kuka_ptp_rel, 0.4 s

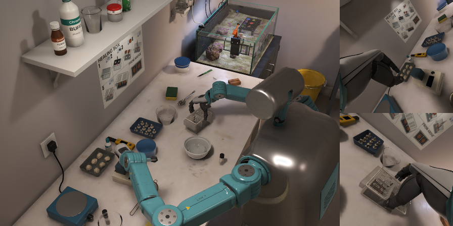R joints 60 38 -45 104 33 -85 48, 597 -222 87, 0 2 -100, 100 -8 0, 75, tips 15 0 124, 21 89 126, 4 90 126. L joints 96 75 -83 108 71 -37 22, 598 328 198, 31 -11 -94, -89 32 -33, 6, tips 15 -32 124, 15 -62 125, 6 -43 74. Torso joints 213. Base. Camera -202 1004 1288, 49 -60 -63, -79 -62 -2

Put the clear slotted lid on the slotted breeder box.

R: PTP_REL {A1 -0.17, A2 0.34, A3 0.21, A4 0.19, A5 0.17, A6 0.10, A7 -0.13}
R: GRIP(60.0)
L: PTP_REL {A1 0.02, A2 0.03, A3 0.01, A4 0.06, A5 -0.03, A6 -0.03, A7 0.04}
L: GRIP(5.1)
